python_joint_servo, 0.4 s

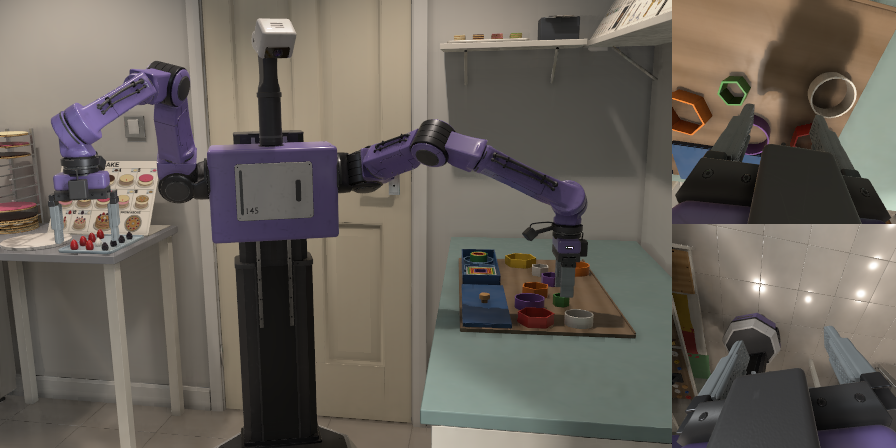R joints 152 -3 -27 85 40 -85 -3, 521 -389 1064, 0 0 -100, 0 -100 0, 94. L joints 114 20 -58 71 72 -75 19, 422 659 859, 0 0 -100, 95 -30 0, 70. Torso joints 691. Camera 1881 -90 1344, -97 14 -20, 14 99 -2
right.servo_j([2.658, -0.052, -0.463, 1.484, 0.694, -1.482, -0.053])
right.gripper.move(0.094)
left.servo_j([1.992, 0.349, -1.005, 1.233, 1.255, -1.308, 0.333])
left.gripper.move(0.070)
torso.move(0.691)

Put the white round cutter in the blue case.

right.servo_j([2.660, -0.052, -0.463, 1.484, 0.695, -1.483, -0.052])
left.servo_j([1.856, 0.440, -0.924, 0.864, 1.250, -1.435, 0.595])
